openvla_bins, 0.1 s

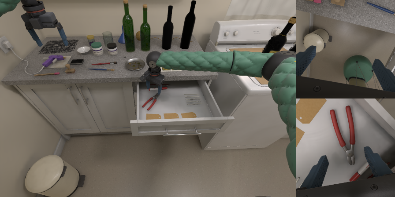R 34 -55 845, 0 67 74, -82 -42 39, 70. L -445 -260 637, 0 67 74, 100 -3 3, 110. Camera 697, 0 -67 -74

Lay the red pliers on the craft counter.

128 128 128 128 128 128 162 128 128 128 128 128 128 255
